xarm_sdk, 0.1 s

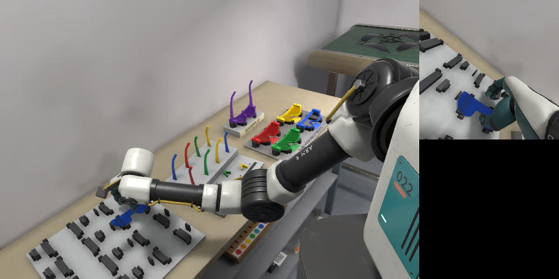R 570 -414 50, 0 0 -100, 75 -66 0, 42, tips 15 18 124, 24 75 125, 6 76 125, -10 40 67, -21 39 59. Base. Camera 261 213 697, 5 -82 -56, -100 -1 -9
arm.set_servo_cartesian([570.4, -413.7, 50.4, 179.8, 0.0, 48.9])
arm.set_gripper_position(375)
arm.move_thumb(14.8, 18.1, 124.4)
arm.move_index(23.5, 75.3, 125.4)
arm.move_middle(6.3, 75.7, 125.5)
arm.move_ring(-10.0, 40.0, 66.5)
arm.move_little(-21.4, 38.6, 59.4)
base.move(0.0, 0.0, 0.0)

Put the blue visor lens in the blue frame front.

arm.set_servo_cartesian([570.4, -413.3, 30.5, 179.9, 0.0, 49.4])
arm.set_gripper_position(372)
arm.move_thumb(14.9, 18.6, 124.4)
arm.move_index(23.5, 75.4, 125.4)
arm.move_middle(6.3, 75.7, 125.4)
arm.move_ring(-10.0, 40.1, 66.7)
arm.move_little(-21.2, 38.5, 59.3)
base.move(-0.1, -0.1, 0.0)
